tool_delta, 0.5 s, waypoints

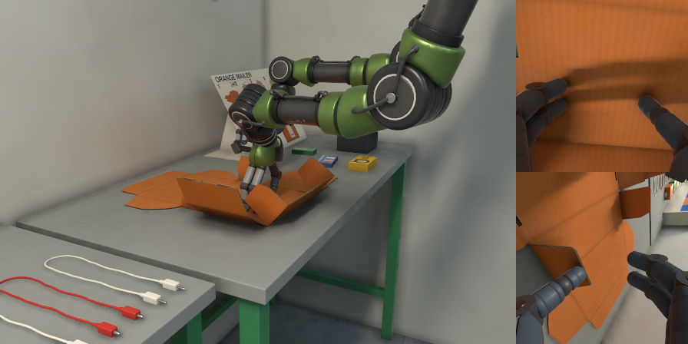R -26 287 1222, -59 59 -55, -43 -80 -41, 43, tips 0 -26 144, 12 34 147, -12 34 147. L 7 367 1041, -7 100 2, 52 2 85, 75, tips 0 47 145, 12 -44 147, -12 -45 147. Base. Camera 387, 0 28 96, 100 1 0

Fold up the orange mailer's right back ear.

R513484579503500500515t500485502i500500500m500500500 L495500515501500501483t500491500i500506500m500507500 B500500499
